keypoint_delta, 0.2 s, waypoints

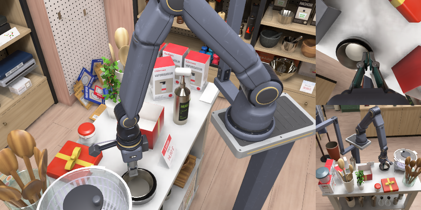R -73 717 487, 0 100 0, -28 0 96, 3. Camera 761, 0 69 73, 100 0 0

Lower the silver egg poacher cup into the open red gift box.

R500494499499500506501500498
